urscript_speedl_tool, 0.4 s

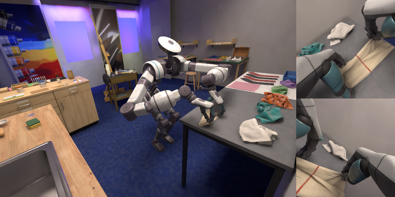R 379 542 786, 24 93 -27, 71 -35 -61, 0, tips 21 46 154, 30 62 155, 6 59 154. L 465 573 952, -16 97 18, -67 -24 70, 99, tips 21 2 153, 30 -118 155, 6 -118 154. Base. Camera 1407, -3 41 91, 100 8 0

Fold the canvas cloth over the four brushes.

speedl(in_tool([0.000, 0.000, 0.000, 0.00, 0.00, 0.00]), a=5) # right
rq_move(255) # right
set_thumb([0.000, 0.000, 0.000]) # right
set_index([0.000, 0.000, 0.000]) # right
set_middle([0.000, 0.000, 0.000]) # right
speedl(in_tool([0.001, -0.014, -0.004, 0.00, 0.00, 0.00]), a=5) # left
rq_move(43) # left
set_thumb([0.000, 0.000, 0.000]) # left
set_index([0.000, 0.000, 0.000]) # left
set_middle([0.000, 0.000, 0.000]) # left
set_base([0.000, 0.000, 0.000])
